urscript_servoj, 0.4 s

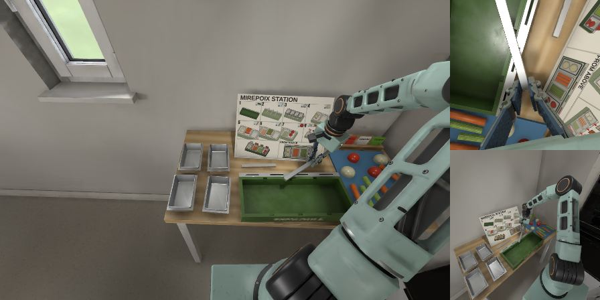R joints 56 42 36 101 -29 43 51, 492 -232 969, 8 4 -100, 84 54 8, 15. Torso joints 443. Base. Camera -1 135 1578, 67 -1 -74, -1 -100 0
servoj([0.9693, 0.7409, 0.6281, 1.7653, -0.5090, 0.7515, 0.8882])
rq_move(228)
set_torso([0.443])
set_base([0.000, 0.000, 0.0000])

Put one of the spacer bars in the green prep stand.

servoj([1.1927, 0.6940, 0.8303, 1.9536, -0.5217, 0.7190, 0.4654])
rq_move(255)
set_base([0.000, 0.000, -0.0001])
